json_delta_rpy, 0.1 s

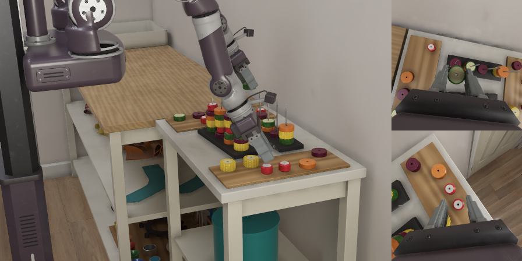R 474 -262 64, 46 -19 -87, -39 -92 -1, 45. L 573 91 159, 51 1 -86, 2 -100 0, 40. Base. Camera -131 -1592 638, 28 90 -33, 95 -31 -4

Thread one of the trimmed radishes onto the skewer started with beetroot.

{"right": {"position": {"x": 0.0, "y": 0.3, "z": -3.0}}, "left": {"position": {"x": 3.1, "y": 0.3, "z": 0.0}, "grip": 0.40}}
